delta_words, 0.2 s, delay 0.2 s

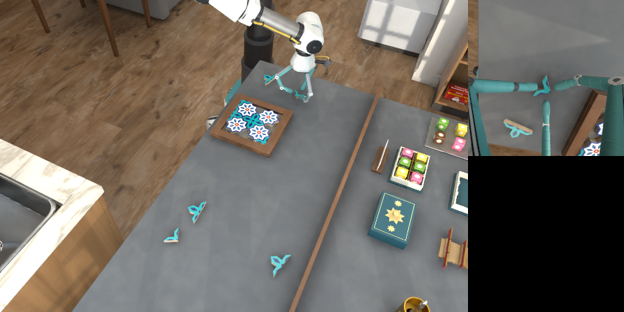R 234 968 1067, 0 100 0, -67 0 -75, 36, tips 0 -24 167, 21 12 168, -21 12 168. Base. Camera 967, 0 78 63, 100 0 0

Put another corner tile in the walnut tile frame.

R left 1 down 10 near 1 cw 1 close 16t500509500i492495499m507495500 B500500500
